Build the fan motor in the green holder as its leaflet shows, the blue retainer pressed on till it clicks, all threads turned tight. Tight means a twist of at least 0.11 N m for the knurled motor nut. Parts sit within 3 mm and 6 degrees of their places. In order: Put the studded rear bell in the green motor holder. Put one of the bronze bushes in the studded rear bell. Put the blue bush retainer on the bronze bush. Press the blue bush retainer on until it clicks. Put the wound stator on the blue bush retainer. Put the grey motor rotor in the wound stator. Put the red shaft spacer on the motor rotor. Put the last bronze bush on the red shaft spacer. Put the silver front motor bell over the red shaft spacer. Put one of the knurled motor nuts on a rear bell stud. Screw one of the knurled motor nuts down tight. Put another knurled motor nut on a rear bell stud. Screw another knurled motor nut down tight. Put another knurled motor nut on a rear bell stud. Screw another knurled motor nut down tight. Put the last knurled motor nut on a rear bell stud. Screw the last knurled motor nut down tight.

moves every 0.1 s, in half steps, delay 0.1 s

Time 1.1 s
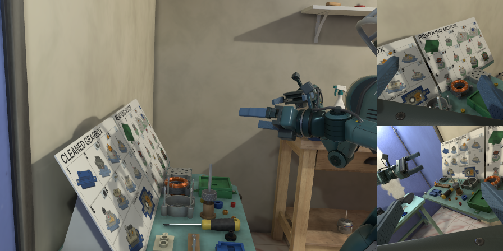C512 R594538571436507424427525564110e667599607 L541540474419507559557538573110e627541378

hold
B501502506
B502505520
B504510537
B506514551
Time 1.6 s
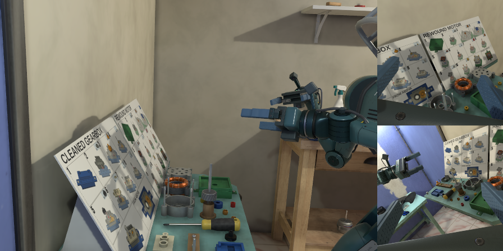C512 R591538567439507421425525561110e664599606 L542540467417507555554538575110e629541376

B507516559
B507516559
B506514550
B504510535
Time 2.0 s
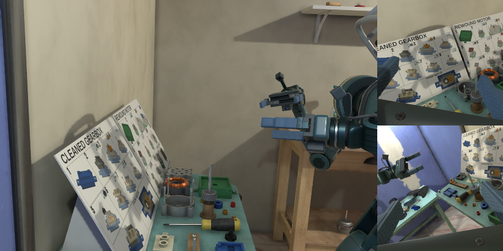C512 R578538545453507412415525547110e644599597 L547540439409507540540538583110e648541365

B502504516
hold
hold
hold
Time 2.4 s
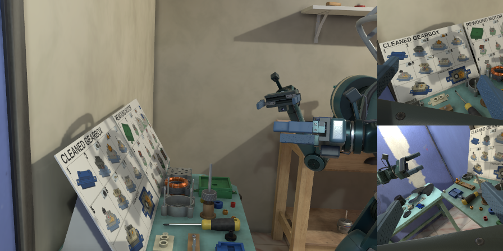C512 R575538540457507410413525543110e636599593 L549540432407507536536538585110e656541362

hold
hold
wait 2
R496500500
R488500500498498500500
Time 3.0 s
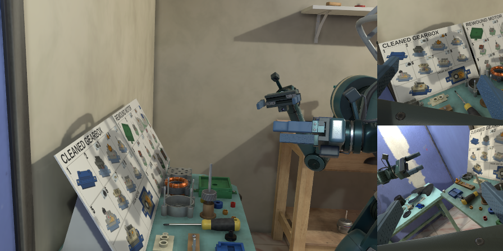C512 R575538540457507410413525543110e636599593 L549540432407507536536538585110e656541362

R478498500494496500500
R468498500494496500500e472502486
R456500498492494498500e462502482
R446500492492492498500e456500480
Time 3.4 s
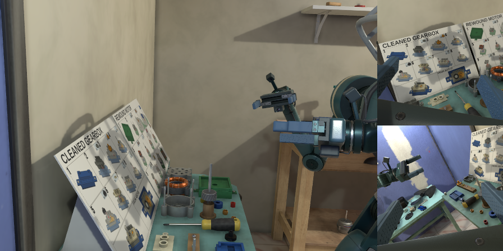C512 R571538540459504409412526540110e633599591 L549540432407507536536538585110e656541362

R438502486492492498500e450496478
R432504478492490498500e446494476
R426508468494488496500e440490474
R422510457496486496500e434484472
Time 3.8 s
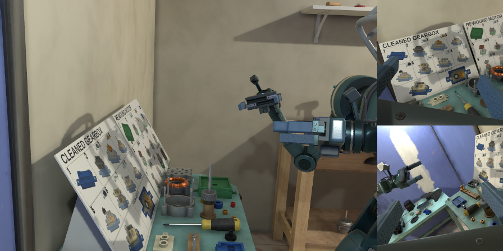C512 R558538536466499406410530532110e622599587 L549540432407507536536538585110e656541362

R420514443500484496500e430478468
R418516431504484496500
R419520419508484498500
R425524408512484498500
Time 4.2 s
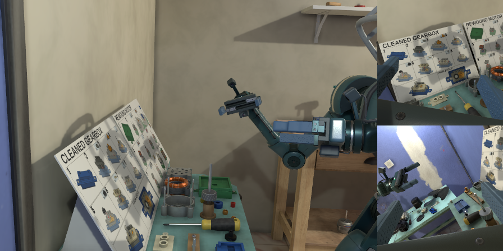C512 R540541524478500402408533520110e606593580 L549540432407507536536538585110e656541362

R433528400516484498500e430450464
R439532398522484500500e432442468
R445538404526484502500e436438466
R451540410530486504500e442434464
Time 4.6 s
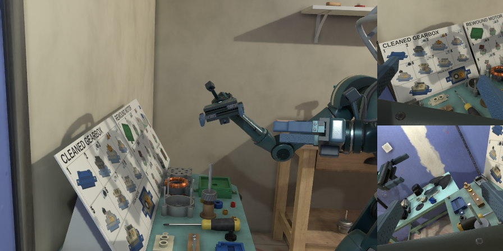C512 R526547502492512401406531512110e591583571 L549540432407507536536538585110e656541362

R453544422534490506500e448430464
R458544436536492508500e452428466
R460542452536494508500e460428470
R460538470536496510500e466430470
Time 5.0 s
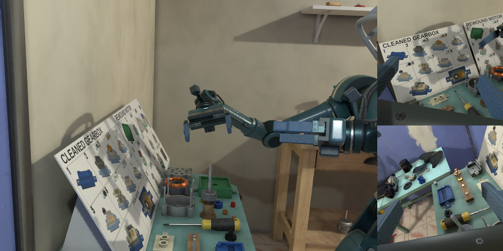C512 R516557485500535406404525509110e579568563 L549540432407507536536538585110e656541362

R458534488536498512500e472432472
R458528500536500512500e480434476
R460518510532502512500e484440478
R464512518528504510500e486446482
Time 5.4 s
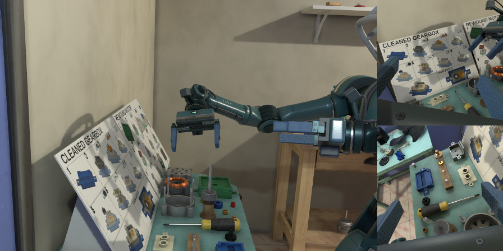C512 R507564481499559419402514512110e573553557 L549540432407507536536538585110e656541362

R468508524524504510500e490456486
R472502524522504510500e492462488
R478498520518502506500e498468486
R484498516512502504500e500478492
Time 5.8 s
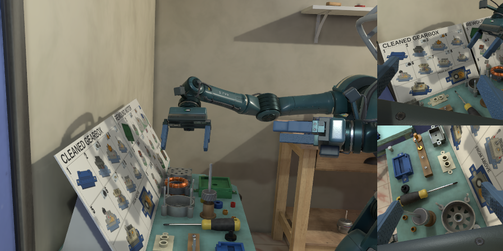C512 R499566485492573432401503516110e571542553 L549540432407507536536538585110e656541362

R490498510506502504500
hold
hold
hold
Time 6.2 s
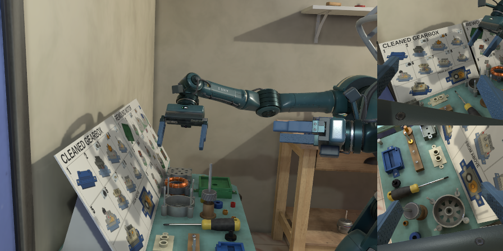C512 R497565488489576436401500517110e571539552 L549540432407507536536538585110e656541362

hold
R500524500502500498496
R502548500
R502566500
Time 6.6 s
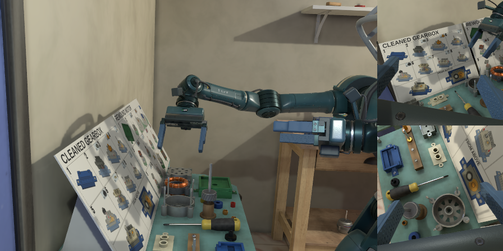C512 R497569488490577437401500517106e571540552 L549540432407507536536538585110e656541362

R500574502
R500580502
R500580500
R500580500
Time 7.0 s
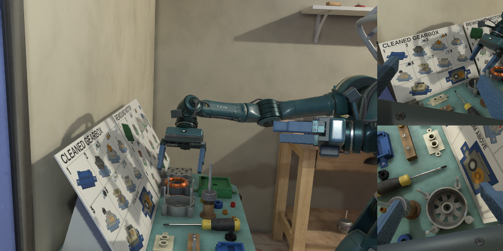C512 R497585488490577437401501517106e572548552 L549540432407507536536538585110e656541362

R500578500
R502574500
R502568500
R500552500
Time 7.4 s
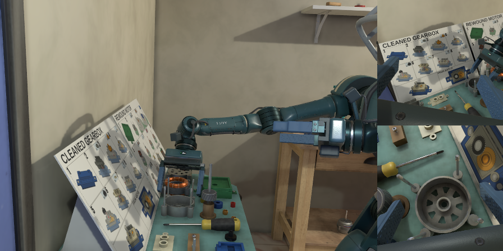C512 R498602488490577437401501516106e573554549 L549540432407507536536538585110e656541362

R500534500
R500514500
hold
hold
